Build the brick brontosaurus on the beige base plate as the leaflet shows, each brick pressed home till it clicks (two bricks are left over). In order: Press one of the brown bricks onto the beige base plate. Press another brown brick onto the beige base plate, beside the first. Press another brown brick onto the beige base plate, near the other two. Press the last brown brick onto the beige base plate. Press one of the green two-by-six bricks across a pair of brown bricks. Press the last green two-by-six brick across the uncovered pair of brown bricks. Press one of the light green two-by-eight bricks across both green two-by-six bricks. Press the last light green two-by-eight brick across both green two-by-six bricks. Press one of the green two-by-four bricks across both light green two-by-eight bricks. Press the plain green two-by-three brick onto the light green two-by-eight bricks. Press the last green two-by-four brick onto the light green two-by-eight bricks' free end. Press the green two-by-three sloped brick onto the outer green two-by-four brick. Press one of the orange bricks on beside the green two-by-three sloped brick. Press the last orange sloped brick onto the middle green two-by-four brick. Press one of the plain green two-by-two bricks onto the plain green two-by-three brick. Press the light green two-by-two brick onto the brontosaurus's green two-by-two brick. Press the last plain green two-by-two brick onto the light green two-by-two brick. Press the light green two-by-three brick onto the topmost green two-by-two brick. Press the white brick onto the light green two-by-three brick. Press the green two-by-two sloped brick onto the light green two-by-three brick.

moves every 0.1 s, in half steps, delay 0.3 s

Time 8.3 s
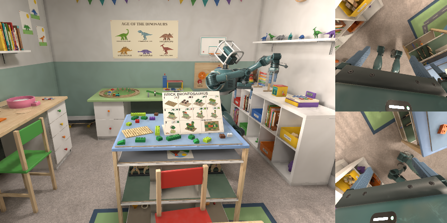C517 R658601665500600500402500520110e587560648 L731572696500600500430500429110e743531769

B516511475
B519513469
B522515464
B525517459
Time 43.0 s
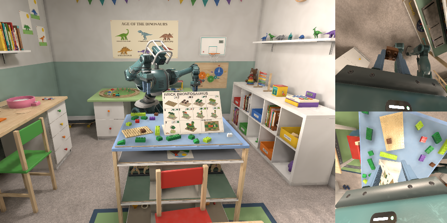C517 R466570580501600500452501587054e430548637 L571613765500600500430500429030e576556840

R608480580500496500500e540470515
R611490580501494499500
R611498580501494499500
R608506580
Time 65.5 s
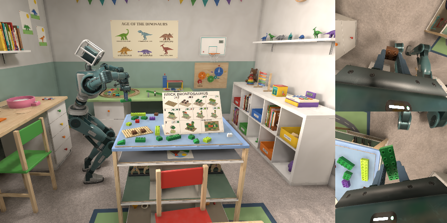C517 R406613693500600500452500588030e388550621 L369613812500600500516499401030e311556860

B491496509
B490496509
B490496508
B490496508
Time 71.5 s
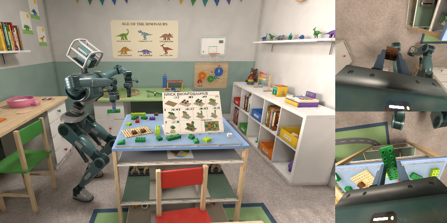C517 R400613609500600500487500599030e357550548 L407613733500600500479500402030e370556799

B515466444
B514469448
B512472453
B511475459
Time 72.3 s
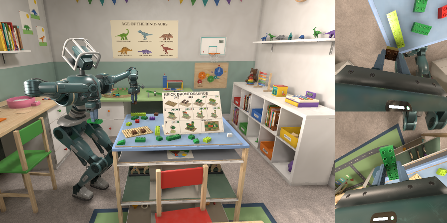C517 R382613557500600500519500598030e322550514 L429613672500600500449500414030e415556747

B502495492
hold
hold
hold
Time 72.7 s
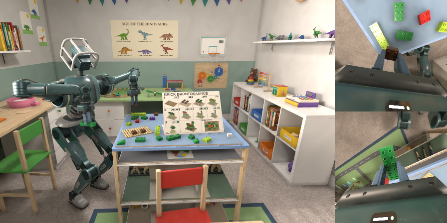C517 R376613547500600500526500597030e313550508 L431613659500600500443500418030e422556734

hold
hold
L512508460500482500500
L525514418500464500500
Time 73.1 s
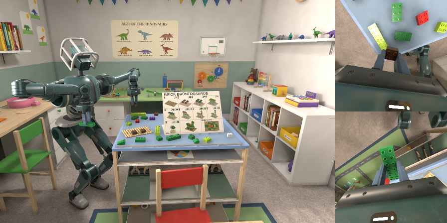C517 R375613546500600500526500596030e312550508 L431613658500600499443499418030e423556733

L534520388501454499500
L537522377500448500500e551470372
L537524372500446500500e543478366
L537526372499446499500e532492368
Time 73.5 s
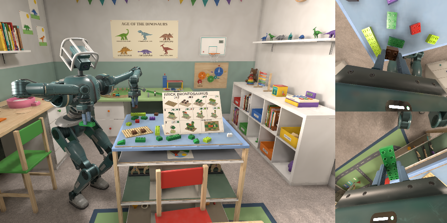C517 R375613546500600500527500596030e312550508 L434615647500600500457500410030e428553725

L537526372499446499500e522502369
L539528373499444499500
L537530374499444499500
L535534381499448499500
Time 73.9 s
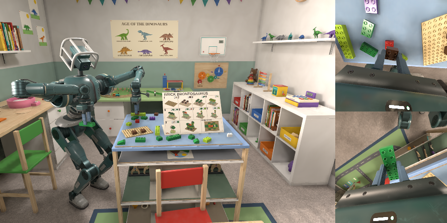C517 R375613546500600500526500596030e312550507 L442620620500600501495501400030e438549697

L530536400499458499500
L522536423499468499500
L513528458499482499500
L506516486
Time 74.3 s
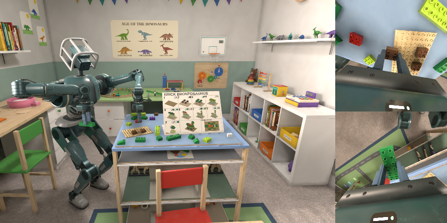C517 R375613546500600500526500596030e312550507 L450627595499600501533501405030e439553669

L503506500
hold
hold
hold
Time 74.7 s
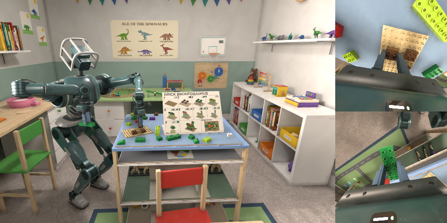C517 R375613546500600500526500596030e312550507 L452632587500600500543500410030e437559658

L499504501500498500500
L496510501499496499500
L496512501
L499510501
L500510500
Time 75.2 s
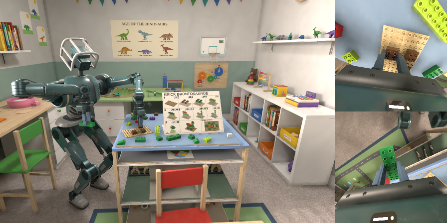C517 R375613546500600500527500596030e312550507 L452632587500600500543500410030e437559659

L500510500
L500514500
L500518500
L500524500
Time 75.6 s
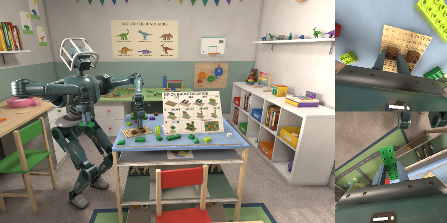C517 R375613546500600500527500596030e312550507 L451635587500600499544499410030e437560659

L500524500
hold
hold
L500512500
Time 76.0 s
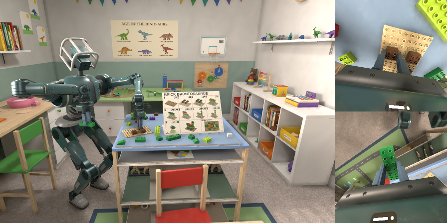C517 R375613546500600500526500596030e312550507 L451636587501600499544499410030e438561659

L500502500500500500511
L500500500
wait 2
L501492501
L501464504500496500500e497474506
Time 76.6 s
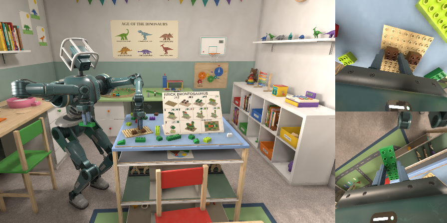C517 R375613546500600500527500596030e312550507 L451636587501600499544499410041e438561659

L505438514500490500500
L516446553500480500500
L528472593501470501513
L536488616501464501500
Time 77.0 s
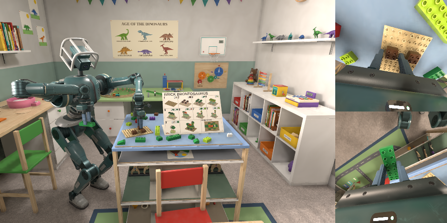C517 R375613546500600500527500596030e312550507 L451633588501600499545499411041e437558659

L536494616500464500500e505482604
L534496615500466500500e498486602
L534498618501464501500e492492599
L536498616501464501500
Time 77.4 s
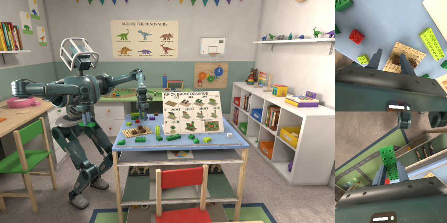C517 R375613546500600500526500596030e312550507 L457625604501600499562499421054e439552676

L536500616501464501500
L534500615503466500500
L533502616503466500500e477524588
L533504613501466501500e475532585
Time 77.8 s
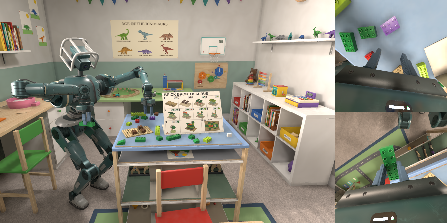C517 R375613546500600500526500596030e312550507 L464624629501600499580499440054e438550697

L533508608501466501500e472526574
L528514591500472500500e476520554
L521516568501480499500e484528539
L512512537501490499500e490526525
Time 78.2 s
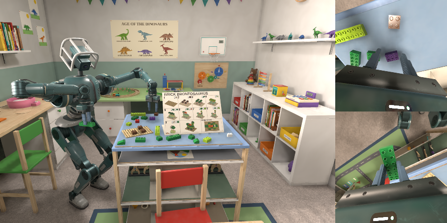C517 R375613546500600500527500596030e312550507 L471625654500600500593500462054e433555717

L504504513e498510507
L500500500
hold
L499504499
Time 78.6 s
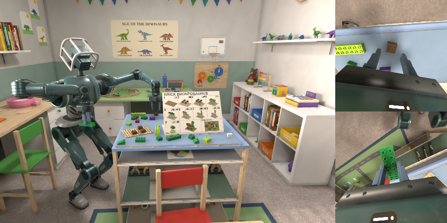C517 R375613546500600500526500596030e312550507 L476627668500600500597500477054e429560726

L499518499
L500532497500502500500
L501540499
L501540499
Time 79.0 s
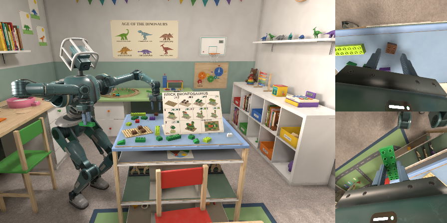C517 R375613546500600500527500596030e312550507 L476628668500600500597500477054e429560726

L500532500
L500518500
L499508501
hold
